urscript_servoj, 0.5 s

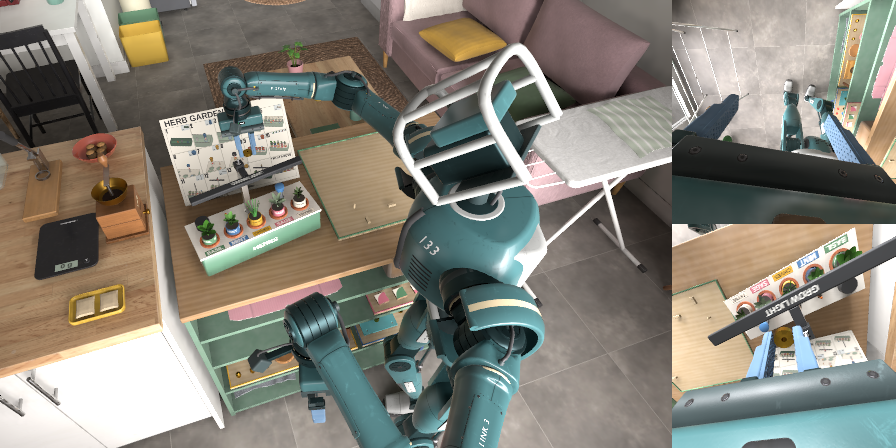R joints 99 60 -86 73 -88 104 -89, 505 -436 356, -2 2 -100, 98 22 -1, 24. L joints 113 64 -87 124 -68 104 -117, 340 250 397, 0 0 -100, 0 -100 0, 110. Torso joints 491. Base. Camera 319 583 1174, -3 -66 -75, -100 7 -2
servoj([1.7344, 1.0467, -1.4958, 1.2730, -1.5319, 1.8131, -1.5537]) # right
rq_move(200) # right
servoj([1.9711, 1.1196, -1.5165, 2.1655, -1.1868, 1.8091, -2.0445]) # left
rq_move(0) # left
set_torso([0.491])
set_base([0.000, 0.000, 0.0000])

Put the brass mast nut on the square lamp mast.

servoj([1.7000, 0.9310, -1.5097, 0.9936, -1.5852, 1.7633, -1.8959]) # right
rq_move(255) # right
servoj([1.9704, 1.1205, -1.5168, 2.1651, -1.1869, 1.8089, -2.0457]) # left
